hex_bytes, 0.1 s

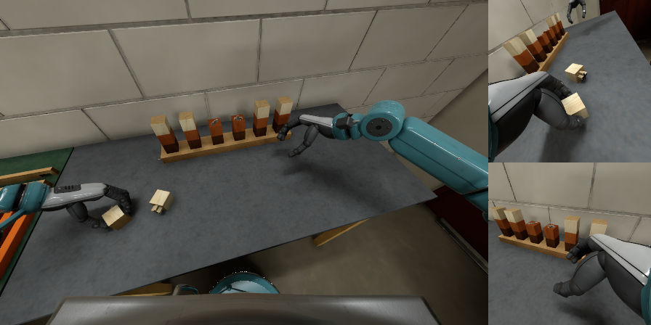R 128 356 342, -62 77 -16, -26 0 97, 59, tips 15 10 124, 21 84 125, 4 84 125. L -341 428 150, 26 94 -22, -65 0 -76, 40, tips 15 -19 124, 21 -73 125, 4 -74 125. Base. Camera 457, 0 79 61, 100 0 0

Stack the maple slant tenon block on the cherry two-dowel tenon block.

80080080080080080062D8008008008008008008008008008067FE7FD800800800C43800818800800800800800811800800800800
